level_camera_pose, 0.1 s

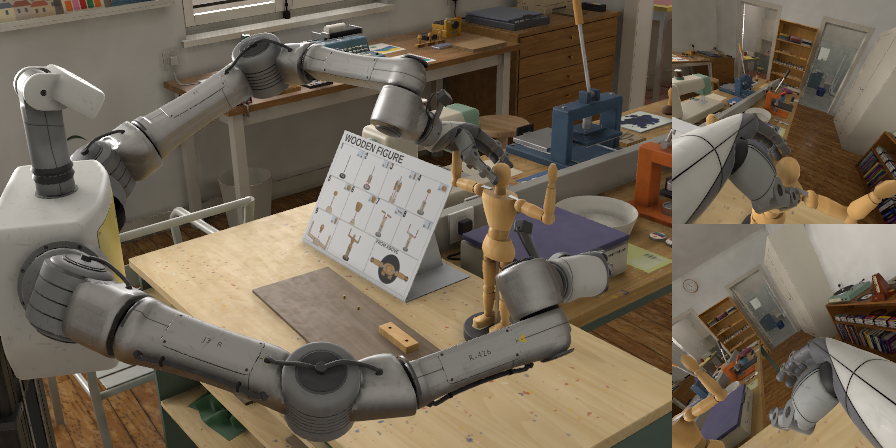R 351 659 1288, 0 39 92, 100 0 0, 39, tips 14 23 134, 26 78 136, 7 78 135, -11 43 71. L 275 583 1535, 66 67 -33, -43 -3 -90, 48, tips 13 -18 134, 26 -83 135, 7 -83 136, -11 -45 66. Base. Camera 939, -2 40 91, 100 5 0
R588665572500539592600500500039t500500500i500500500m500500500r500500500 L569646634566567467457497410048t500500500i500500500m500500500r500500500 B500500500

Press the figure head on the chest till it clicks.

Ri500501499 L569646634566567467457497410047t500499500r500501505
